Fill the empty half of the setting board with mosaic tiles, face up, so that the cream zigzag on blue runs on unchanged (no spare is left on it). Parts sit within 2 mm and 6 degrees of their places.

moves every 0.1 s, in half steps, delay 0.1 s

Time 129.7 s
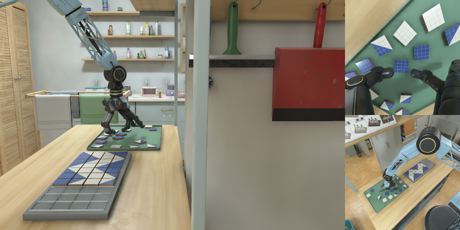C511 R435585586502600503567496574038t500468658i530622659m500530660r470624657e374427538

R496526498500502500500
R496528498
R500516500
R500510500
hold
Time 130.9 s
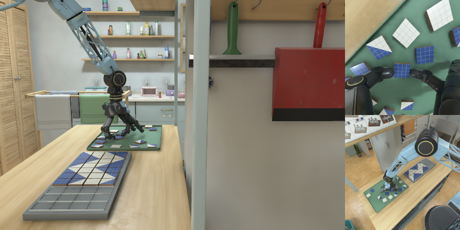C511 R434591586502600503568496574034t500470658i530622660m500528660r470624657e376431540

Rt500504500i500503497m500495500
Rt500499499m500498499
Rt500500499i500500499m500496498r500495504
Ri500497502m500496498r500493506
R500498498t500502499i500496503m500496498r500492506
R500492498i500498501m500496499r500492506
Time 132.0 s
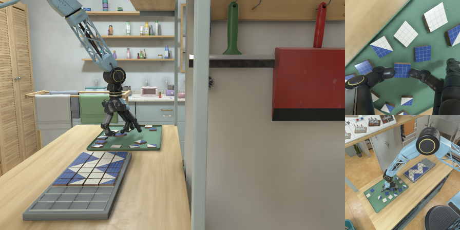C511 R434585585502600503568496573032t500471658i530614666m500526660r470607670e374427538

R507466452500508498500
R508470429502510500500i500495503
R511476409502512500500i500494504r500499500
R514480395502514500500
R514482389500516500500
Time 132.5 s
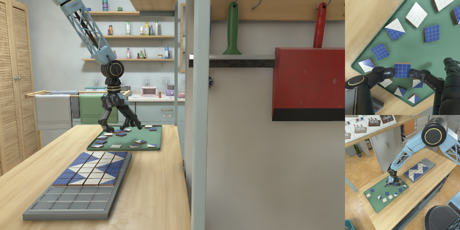C511 R437578566504600504575494566032t500471658i530607670m500526660r470605671e374417526

R514484387500518500500
R513488385502518500500
R513490385502518498500
R513492385500520498500
R514492387500520498500
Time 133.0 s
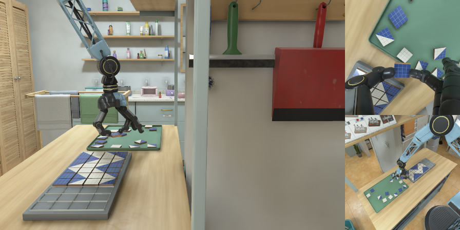C511 R441575536506600504585492553032t500471658i530606671m500526660r470605671e375410509

R514496387500520500500
R515496385500520498500
R515496385502520498500
R513496385502520498500
R513500383500520498500
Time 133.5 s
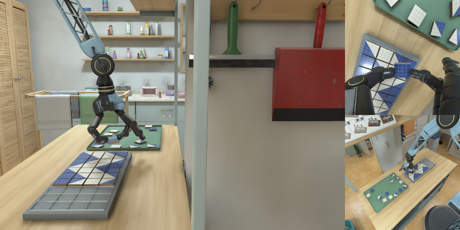C511 R444574509508600504592491538032t500471658i530606671m500526660r470605671e376408495

R513500385500518498500
R514502389500518498500
R513502385500520498500
R513504385500520496500
R516504387500518496500
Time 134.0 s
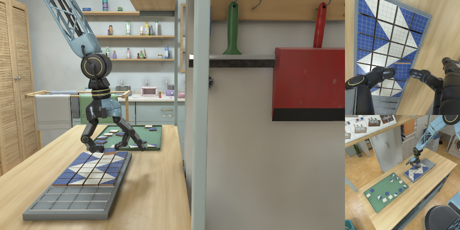C511 R448575476511599502597488520032t500471658i530606671m500526660r470605671e377409474

R514506387500516498500
R514508387500516498500
R512512393500516498500
R513512405500514498500
R510514421500510498500
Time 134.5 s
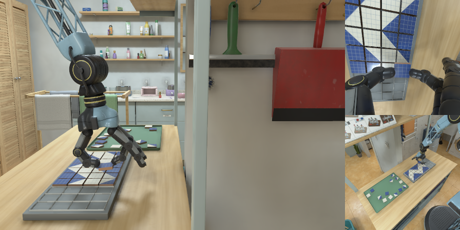C511 R451577450513599501599487506032t500471658i530606671m500526660r470605671e377412461

R506516438500506498500
R505516456
R504516472
R501518486
R500516494
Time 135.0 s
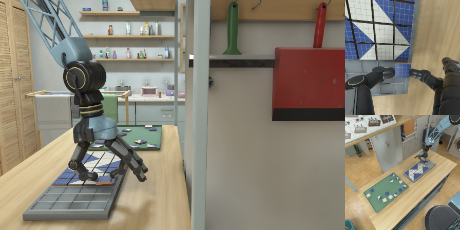C511 R453582437514599501599486503032t500471658i530606671m500526660r470605671e379418450

R502512498
R500508500
R500506500
hold
hold
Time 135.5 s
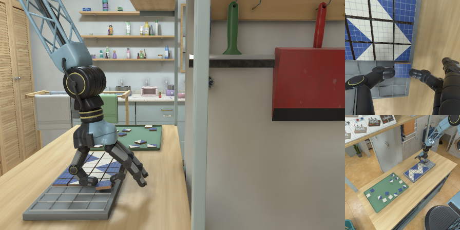C511 R453584436514599500599486503032t500471658i530606671m500526660r470605671e380420450

hold
R498508500500502500500
R496514500t500502499r500501500
R496514500500502500500i500501499r500502499
R498508500i500502499r500502499
R500504500i500503498r500502499
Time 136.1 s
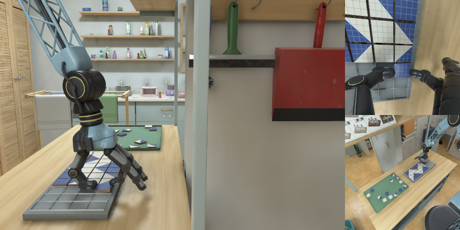C511 R452586436514599500599486501032t500471658i530606670m500526660r470607670e380421450

Rr500502499
R500502500r500502499
Ri500501499
Ri500501499r500501499
hold
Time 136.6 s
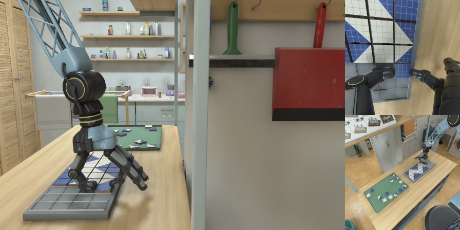C511 R452587436514599500599486501032t500471658i530609669m500526660r470609669e381421450

Rt500501500m500497499
Rm500499500
R500500500500500502500t500499500i500499501m500501500
Rr500500501
R500500500500500502500t500498500m500501500
R500498500t500498500m500502500r500499501
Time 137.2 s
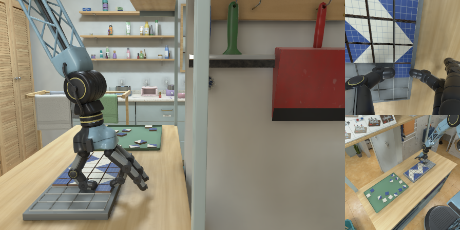C511 R452587436513599500599487501033t500470658i530609669m500527661r470611668e381422450

R500494500t500498500i500506496m500503500r500504497
R500490500i500511492r500508494
R500484500i500512491r500510492
R500478500i500510492r500510492
R500472504r500507494
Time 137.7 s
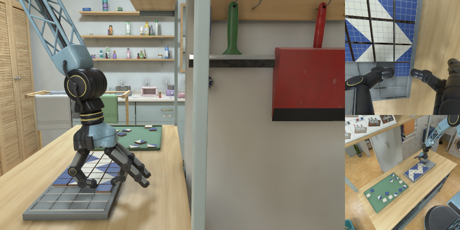C511 R452584436513599500599487501037t500469657i530619662m500530661r470618663e380420451

R501468518500496502500i500504497r500505496
R502466538500492502500
R506470564500490502500i500501499r500502498
R507478582500488502500
R507482596500486502500e504484564
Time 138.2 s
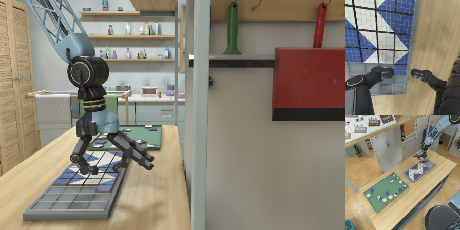C511 R453577444512599501599488506038t500468658i530625657m500530661r470624658e378415456

R508486604500484502500i500503497r500502498e506488568
R508490610500482502500r500503497e506492564
R508492608498480502500e505496560
R510494608498480502500e505500558
R510496608500480502500e505502558
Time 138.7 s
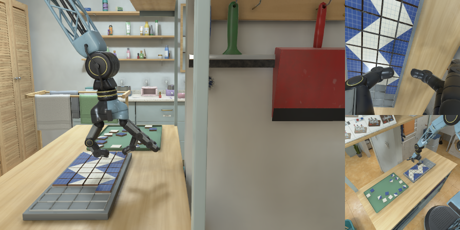C511 R455574473510600502597490523038t500468658i530622660m500530661r470622659e380412475

R508498608500480502500i500504496e507506558
R508498608500480502500m500500499
R508500610500480502500
R508502608500480502500i500503497
R508504608498480502500
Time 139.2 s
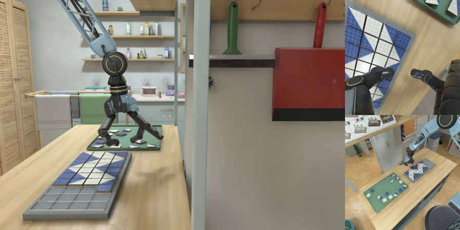C511 R458573502507600503591492540038t500468658i530622660m500530660r470622659e381414490

R510502608498480502500
R508504610500480502500
R508506608500480502500i500503497
R508508608500480500500
R508508608500482500500
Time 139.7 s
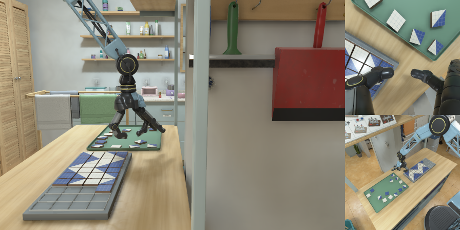C511 R460574530504600503582495557038t500468658i530620661m500530660r470622659e383420505

R508512608500482500500i500503497
R510512606498482500500
R507516596498486500500i500503497
R505516584500488500500i500503497
R504518564500492500500i500503497
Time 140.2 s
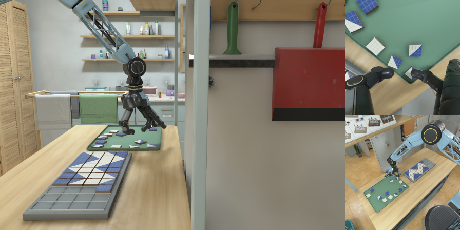C511 R462578557503600502573496568038t500468658i530619662m500530660r470622659e385430519

R505518548500494500500i500506494
R504518534
R501518520
R500516508
R500514500
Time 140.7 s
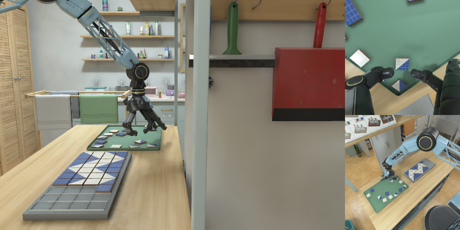C511 R463583568503600502570497571038t500468658i530619662m500530660r470622659e386437524

R500512498
R500508498
R500504500
hold
hold
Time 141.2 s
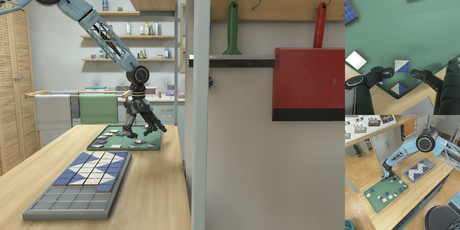C511 R463585568503600502570496571038t500468658i530619662m500530660r470622659e386438525

hold
R500514500
R498526500
R498528500
R500518500
R500510498
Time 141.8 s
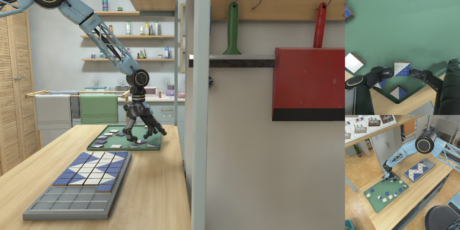C511 R463589568503600502570496571038t500468658i530619662m500530660r470622659e387441525

R500506498
hold
hold
hold
Rt500504500m500497500r500503497
Rt500505500m500495500
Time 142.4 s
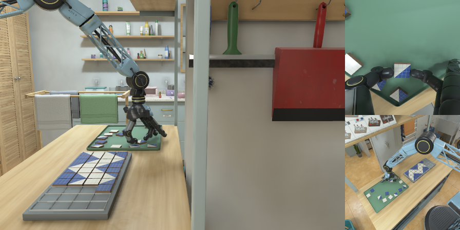C511 R463591568503600503570496571037t500469658i530619662m500529660r470622659e388442525

hold
Rt500504500m500495500r500503497
Rt500500499i500505495m500498499r500502498
Rt500501499i500502498m500496498r500499501
R500500500i500499501r500497503
R500496500t500502499i500498502m500496499r500496503
R500492500i500498501r500496503
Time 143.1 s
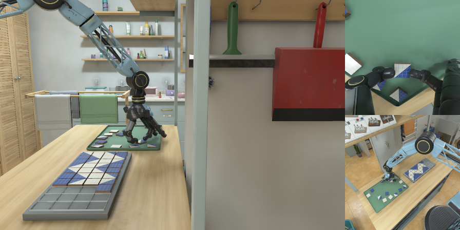C511 R463591568503600502570496571032t500471658i530616664m500526660r470619662e387442525

R500488500i500498501r500496503
R500482500t500503499i500498501r500495504
R500476500i500495503
R497470490i500494504m500496498r500497502
R495464476502504500500i500494504r500501499
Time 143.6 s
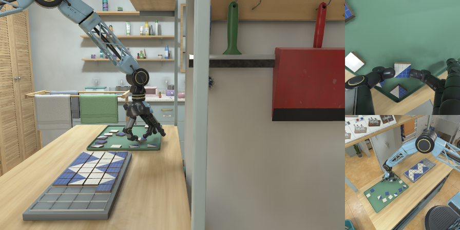C511 R463586568503600503570496571032t500471658i530612667m500526660r470612667e386438524

R493464454502508500500i500495503
R490468432502510500500r500499500
R487476415500512500500
R484478399500516500500r500496502
R482482393502518500500r500495503
